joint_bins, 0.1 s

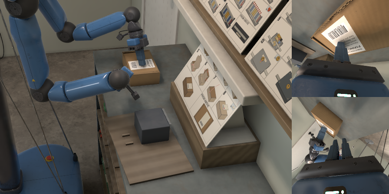R joints 23 -1 114 62 -108 -128, 443 -169 116, 24 81 -53, -68 -26 -69, 14. L joints -17 21 95 17 -101 -26, 560 -1 80, 16 -35 -93, 76 64 -11, 0. Torso joints 690. Base. Camera 160 -1668 1124, 20 79 -59, 97 -22 3

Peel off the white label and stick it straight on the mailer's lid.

135 122 140 114 130 131 31 128 128 130 128 126 129 0 128 128 128 128
